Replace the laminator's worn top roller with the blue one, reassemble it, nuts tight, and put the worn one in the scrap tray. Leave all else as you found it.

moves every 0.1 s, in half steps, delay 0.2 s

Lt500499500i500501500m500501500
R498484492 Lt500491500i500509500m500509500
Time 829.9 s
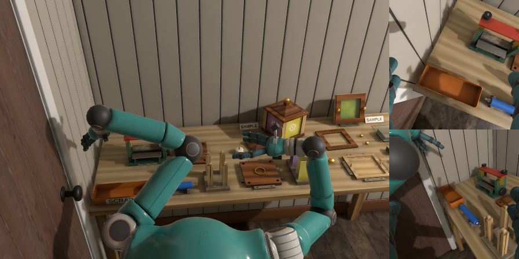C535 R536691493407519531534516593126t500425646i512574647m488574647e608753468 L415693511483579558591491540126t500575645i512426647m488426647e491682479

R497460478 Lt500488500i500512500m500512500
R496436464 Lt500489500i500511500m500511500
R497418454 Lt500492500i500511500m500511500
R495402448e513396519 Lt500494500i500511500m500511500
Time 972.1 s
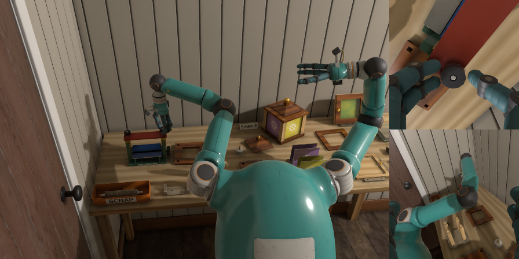C535 R591646533404519522525516596126t500425646i512574647m488574647e669703543 L460734584500600500440500580032t500525645i512476646m488476647e526694556

L500500500500508500500t500496500m500505500
L500500500500520500500t500496500i500504500m500505500
L500500502500538500500t500499500i500504500m500501500
L500500502500572500500t500497499i500501500m500503499
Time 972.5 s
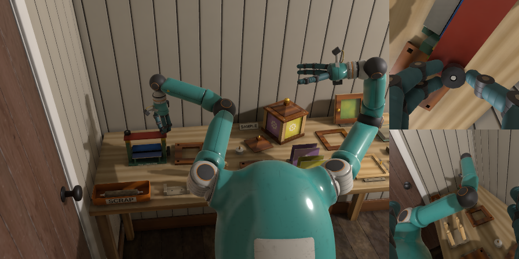C535 R591646533404519522525516596126t500425646i512574647m488574647e669703543 L460734584500600500446500584024t500521645i512480646m488480647e526694556

L502500500500602502500t500490496i500506498m500508497e504482492
L502502500500616502500t500483493i500511496m500514495
L502500498500618502500t500482492i500512495m500515494e505472488
L502500498500618500500t500484494i500510496m500513495
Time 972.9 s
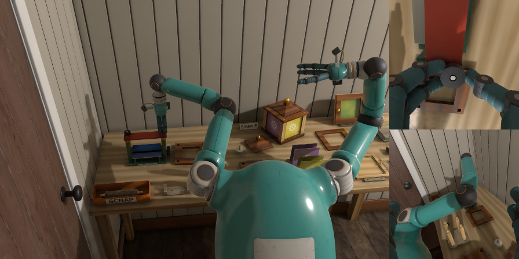C535 R591646534404519521525516596126t500425646i512574647m488574647e669703543 L460735584500600500511500599020t500520645i512483646m488481646e527691555

L502500498500618500500t500487496i500507498m500511497e501472488
L502500496500620502500t500485494i500509497m500513496
L502500496500620502500t500483493i500510496m500514495e501470486
L502500496498618502500t500482493i500511496m500515495
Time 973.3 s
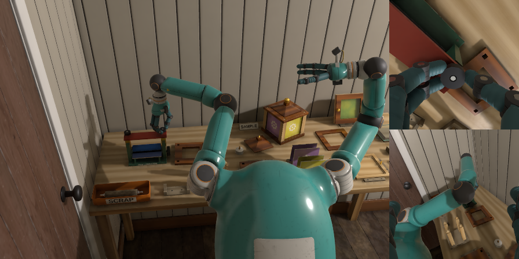C535 R591646534404519522525516596126t500425646i512574647m488574647e669703543 L460735584500600500584500554020t500519645i512483646m488482646e527685552

L500500494498618502500e497468484
L500500494500620500500
L498500494500620500500e493466484
L498500494500618500500
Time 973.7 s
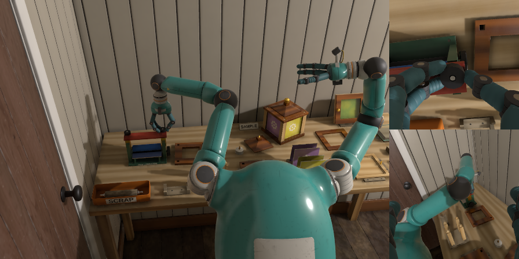C535 R591647534404519521525516596126t500425646i512574647m488574647e669703543 L460735584500600500595500469020t500519645i512483646m488481647e526678549

L498500494500618502500e489464481
L496500496500616502500
L496500496498614502500e490486493
L496500498498614502500e500504502
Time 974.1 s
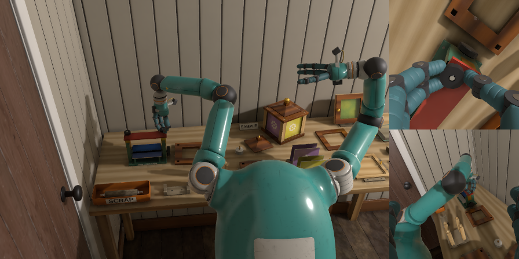C535 R591646534404519522525516596126t500425646i512574647m488574647e669703543 L460735583500600501537501407020t500518645i512482646m488481647e524671545

L496500498500614500500i500512495m500517493e500506504
L496502498500612500500e498502502
L496502500500612502500t500485494i500511496m500516494e500506504
L496500500500614502500t500488495i500509497m500513495e500506504
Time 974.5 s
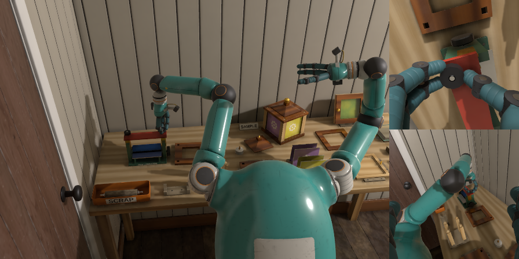C535 R591646534404519522525516596126t500425646i512574647m488574647e669703543 L460735583500600501455501411019t500518645i512482646m488481647e524671545

L496500500498614502500t500486495i500510497m500515495e498502502
L498500500498614502500t500487495i500509497m500514495
L498500502500616500500t500486494i500511496m500516494
L498502502500588500500t500483493i500512496m500517494
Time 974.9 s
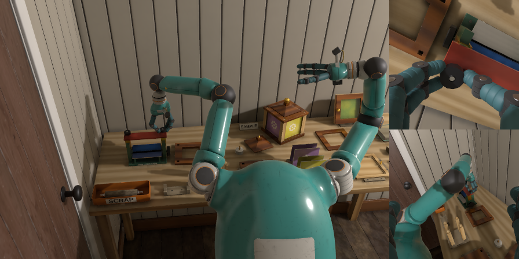C535 R591646534404519522525516596126t500425646i512574647m488574647e669703543 L459735583500600500406500465020t500518645i512482646m488481647e524672546

L500502500500540500500t500486495i500510497m500515495
L500500500500510500500t500485494i500511496m500516494
Lt500486495i500510497m500515495
Lt500490496i500507498m500512496
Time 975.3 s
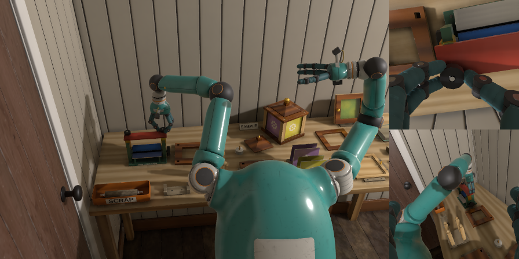C535 R591646533404519522525516596126t500425646i512574647m488574647e669703543 L459735584500600500401500515020t500519645i512483646m488481646e522668544

L500500500500498500500t500495498i500503499m500506498
L500500500500496500500t500500499i500500499m500500501
L498500500500486500500t500501500i500498500m500498500e509520513
L498500498500472500500t500502500i500497500m500497500
L500502498500442500500t500504500i500496500m500497499e519544523
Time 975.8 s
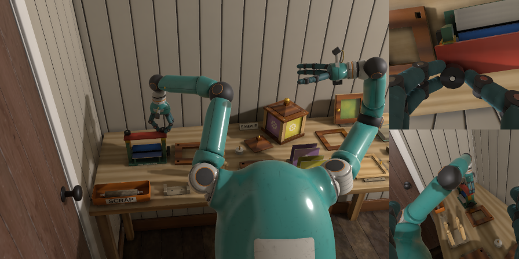C535 R591646533404519522525516596126t500425646i512574647m488574647e669703543 L459735584500600500401500514022t500520645i512482646m488480647e522668544

L500500498500408500500i500497500
L502500500500388500500t500502500
L502500500500382498500t500501500m500499500
L502500498500382498500e505530514
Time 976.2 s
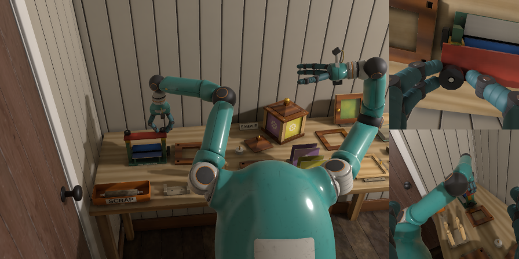C535 R591646534404519521525516596126t500425646i512574647m488574647e669703543 L459735583500600500408500461030t500524645i512478646m488476646e526679549

L502500498500382500500t500501500i500499500
L502500500500382500500t500501501i500498501e505526510
L502502500500382498500e502514506
L502500500500380498500
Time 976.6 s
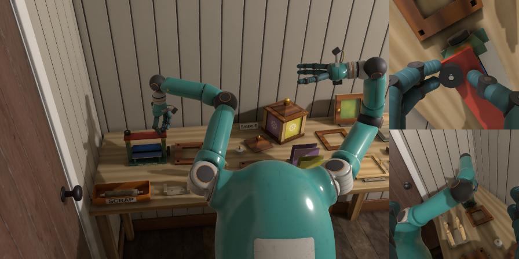C535 R591646533404519522525516596126t500425646i512574647m488574647e669703543 L460735583500600500461500408031t500524645i512477646m488476646e527684552

L502500500500380498500t500501500e502522508
L502500502500382500500
L500500502500382500500e502524508
L500500502502380500500
